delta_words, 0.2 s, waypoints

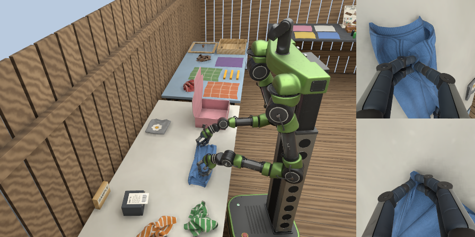R 66 1274 1524, -45 89 11, 85 38 38, 0, tips 0 -8 146, 12 6 146, -12 8 146. L 55 1261 1239, -47 87 12, -71 -46 53, 0, tips 0 5 141, 12 -8 145, -12 -8 145. Base. Camera 1299, -4 56 82, 100 7 0

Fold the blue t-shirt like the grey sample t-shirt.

R left 1 tipaway 0t500526485i500482491m500480490 L left 2 away 1 tipleft 1t500486492i500513494m500513493
